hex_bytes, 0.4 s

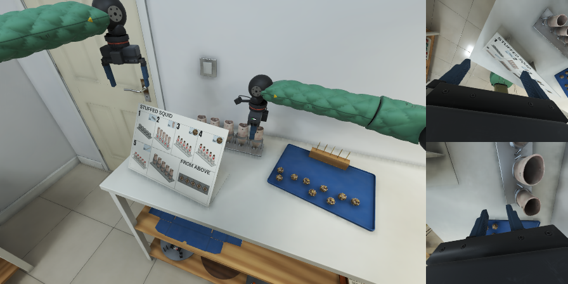R 174 484 650, 1 100 0, 34 0 94, 39. L -298 262 654, 0 100 0, 100 0 0, 110. Base. Camera 636, 0 63 77, 100 0 0

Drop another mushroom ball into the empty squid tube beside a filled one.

39E6C698F8008008009D27FE80A7FC800800800000800800800
